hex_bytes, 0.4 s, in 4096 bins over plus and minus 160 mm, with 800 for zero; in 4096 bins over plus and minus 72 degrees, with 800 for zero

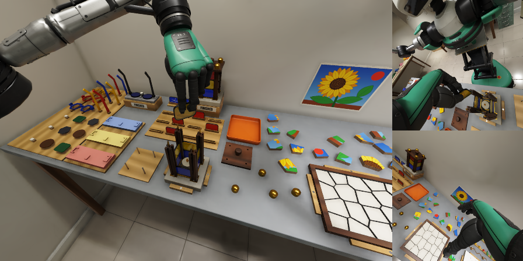R 410 43 188, 0 100 1, 16 -1 99, 96, tips 15 -12 123, 21 106 124, 4 106 125, -13 107 122, -28 104 102. L -30 189 286, 1 100 1, -38 -1 93, 0, tips 15 -40 125, 24 -55 126, 6 -54 126, -10 -42 56, -22 -42 51. Base. Head 9 33. Camera 461, -2 68 73, 100 3 0

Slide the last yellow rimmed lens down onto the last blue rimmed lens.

8008008008008008000008008008008008008008008008008008008008008008008EB7519DB7FD7FCB60FFF800800800800800800800800800800800800800800800800800800800800
